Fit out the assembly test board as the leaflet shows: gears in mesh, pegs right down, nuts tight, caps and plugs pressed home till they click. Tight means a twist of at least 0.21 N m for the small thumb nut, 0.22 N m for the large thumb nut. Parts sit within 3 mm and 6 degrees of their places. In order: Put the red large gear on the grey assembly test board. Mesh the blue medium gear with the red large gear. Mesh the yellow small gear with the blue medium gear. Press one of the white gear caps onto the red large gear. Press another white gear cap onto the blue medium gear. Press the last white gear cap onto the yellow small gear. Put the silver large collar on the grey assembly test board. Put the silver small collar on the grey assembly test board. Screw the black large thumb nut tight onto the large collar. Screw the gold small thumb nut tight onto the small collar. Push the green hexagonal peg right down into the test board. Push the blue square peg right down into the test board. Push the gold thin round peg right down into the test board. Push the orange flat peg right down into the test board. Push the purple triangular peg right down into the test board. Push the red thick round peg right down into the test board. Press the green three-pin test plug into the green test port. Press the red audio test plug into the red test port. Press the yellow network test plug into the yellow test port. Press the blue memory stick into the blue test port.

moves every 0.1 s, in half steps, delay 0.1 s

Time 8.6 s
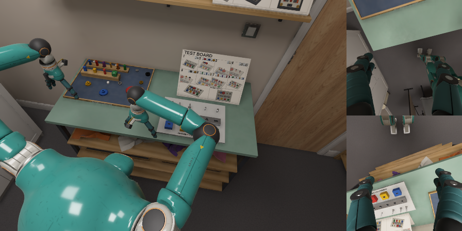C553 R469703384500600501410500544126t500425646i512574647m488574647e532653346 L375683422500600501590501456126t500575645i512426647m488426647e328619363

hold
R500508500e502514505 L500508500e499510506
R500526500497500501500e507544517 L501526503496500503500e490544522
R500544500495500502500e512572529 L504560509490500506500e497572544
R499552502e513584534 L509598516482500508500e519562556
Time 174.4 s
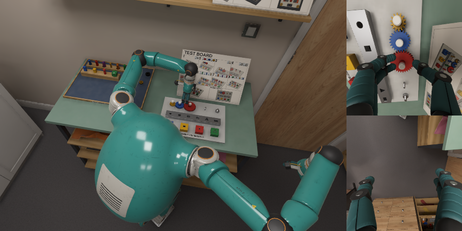C553 R628703324500600500518500598126t500425646i512574647m488574647e576659273 L526735464501600503528497596034t500526645i512475647m488475647e459684488

L400500575e379482500
L403500582
L406500585497500501500
L408500589
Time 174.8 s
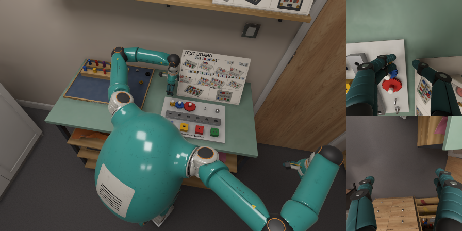C553 R628703324500600500518500598126t500425646i512574647m488574647e576659273 L503735481501600502528498596034t500526645i512475647m488475647e432681488

L414500592
L417500594
L416500595
L416500595
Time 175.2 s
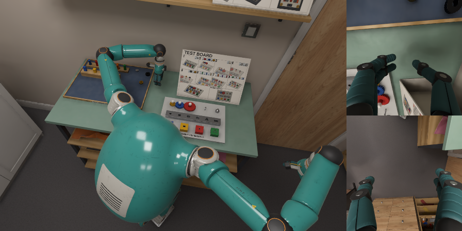C553 R628703324500600500518500598126t500425646i512574647m488574647e576659273 L483735501500600501528499596034t500526645i512475647m488475647e413678482

L419500595
L419502595
L414504595
L414508592e493498496
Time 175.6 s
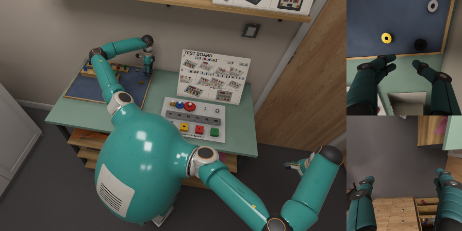C553 R628703324500600500518500598126t500425646i512574647m488574647e576659273 L465735522500600500528500596034t500526645i512475647m488475647e405677478

L415514586e498500499
L427518572
L444524553
L464524533
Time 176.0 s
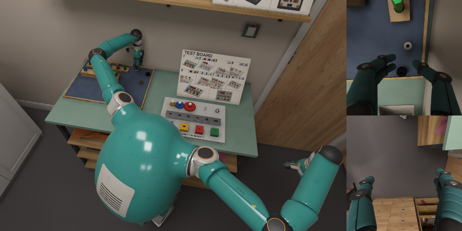C553 R628703324500600500518500598126t500425646i512574647m488574647e576659273 L446739541500600500528500596034t500526645i512475647m488475647e404678478

L482520515
L493514505
L499508502
hold
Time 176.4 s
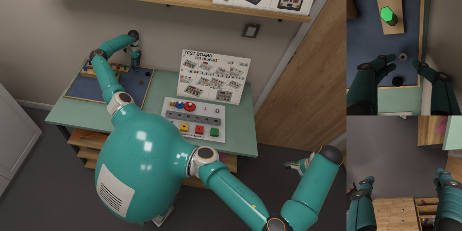C553 R628703324500600500518500598126t500425646i512574647m488574647e576659273 L443742543500600501528500596034t500526645i512475647m488475647e405679479

hold
hold
hold
L499512497t500498500i500502500m500502500
L499524497499498497500t500495499i500504499m500504499
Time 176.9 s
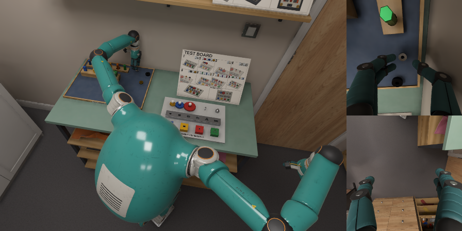C553 R628703324500600500518500598126t500425646i512574647m488574647e576659273 L443743543500600501528499596033t500526645i512475647m488475647e404680479

L499530497t500499500i500502500m500502500
L498528499t500496499i500504499m500504499
L500518500t500501500i500500501m500499500
L500512500i500499500m500499500
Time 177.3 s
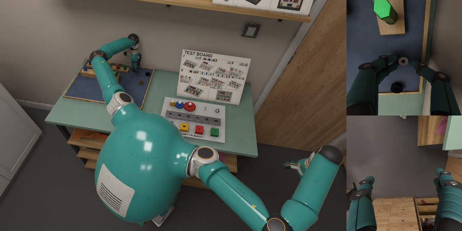C553 R628703324500600500518500598126t500425646i512574647m488574647e576659273 L443749542501600500527499596027t500522645i512478646m488479646e404681479

L500506500t500502501
L500504500i500499500
hold
hold
Li500499501
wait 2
Lt500495500i500504500m500504500
hold
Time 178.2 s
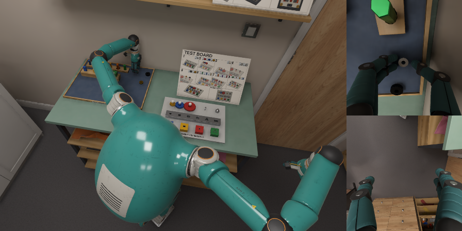C553 R628703324500600500518500598126t500425646i512574647m488574647e576659273 L443750542501600501527499596029t500524645i512478646m488477646e404681479

Lt500495500i500505500m500504500
Lt500495500m500504500
Lt500495500i500505500m500504500
Lt500495500i500501500m500504500
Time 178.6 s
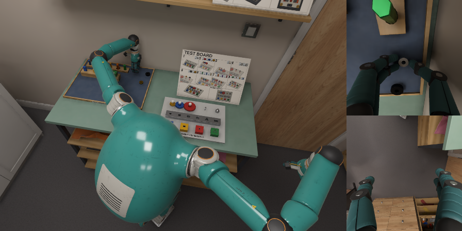C553 R628703324500600500518500598126t500425646i512574647m488574647e576659273 L443749542501600500527500596019t500517646i512479647m488483646e404681479

Lt500495500m500504500
Lt500499500m500499500
Lt500497498i500505499m500502499
Lt500494497i500507498m500504498
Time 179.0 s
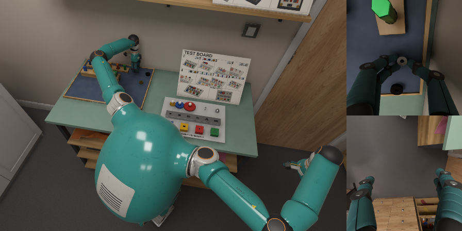C553 R628703324500600500518500598126t500425646i512574647m488574647e576659273 L443749542501600500527499596016t500515646i512478647m488484646e404681479

Lm500504499
Lt500496499
hold
hold
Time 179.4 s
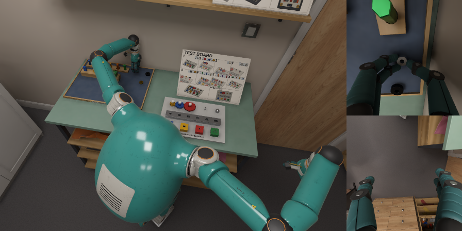C553 R628703324500600500518500598126t500425646i512574647m488574647e576659273 L443750542501600500527500596013t500513645i512479646m488486646e404681479

L501500503
L501492503
L502478501
L506462494
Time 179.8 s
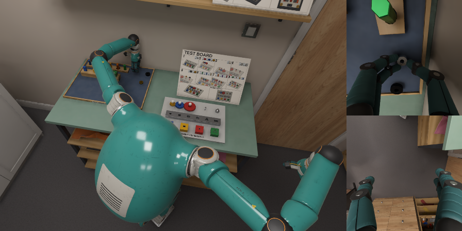C553 R628703324500600500518500598126t500425646i512574647m488574647e576659273 L443748542501600500527500596013t500513645i512480646m488486646e404681479

L520446479
L539438462
L559446441
L573460424
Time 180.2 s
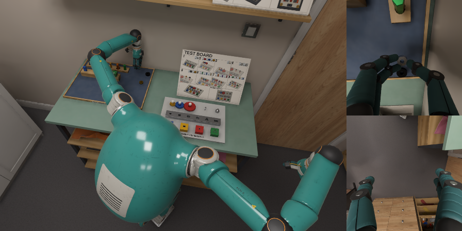C553 R628703324500600500518500598126t500425646i512574647m488574647e576659273 L450736536501600501527499596013t500513645i512480646m488486646e403677477

L582474413500500500500
L582486408
L583494406e518496510
L582498408e526500514
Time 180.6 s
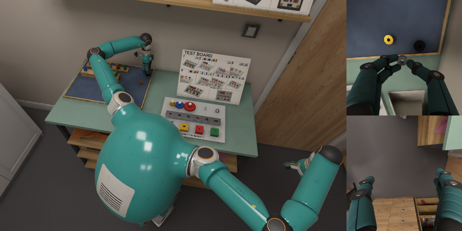C553 R628703324500600500518500598126t500425646i512574647m488574647e576659273 L467732517501600502527498596013t500513645i512480646m488486646e403675477

L583500406e537506520
L583502406e548508524
L584500409500500500500
L585502412
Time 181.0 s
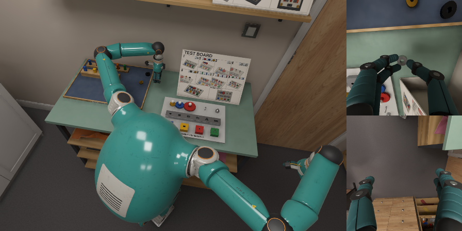C553 R628703324500600500518500598126t500425646i512574647m488574647e576659273 L486731496501600502527498596013t500513645i512480646m488486646e411676481

L590500415
L593500416
L598500421
L598500428501500498500
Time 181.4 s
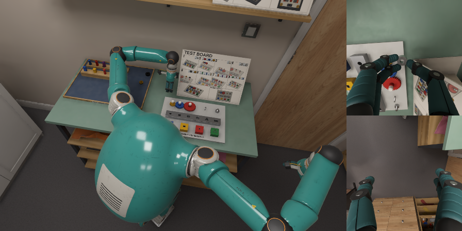C553 R628703324500600500518500598126t500425646i512574647m488574647e576659273 L507732478501600502527498596013t500513645i512480646m488486646e430680487

L604500434e621506500
L608500440e622500489
L610502448
L613506455
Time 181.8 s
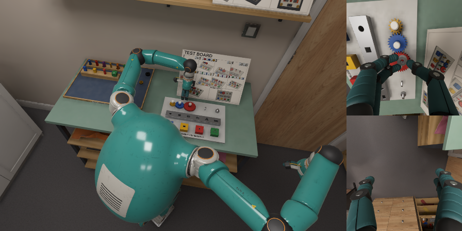C553 R628703324500600500518500598126t500425646i512574647m488574647e576660273 L530731464501600503527497596013t500513645i512480646m488486646e457681488

L612514465
L606518476
L584524484
L557528492
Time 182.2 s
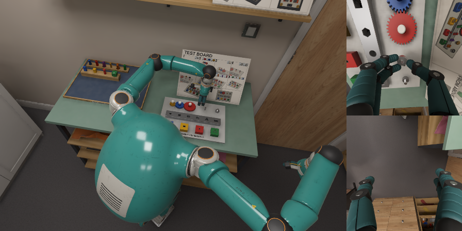C553 R628703324500600500518500598126t500425646i512574647m488574647e576660273 L554735457501600502527498596013t500513645i512480646m488486646e481683480

L530526500
L511520501
L502510501503500499500
hold
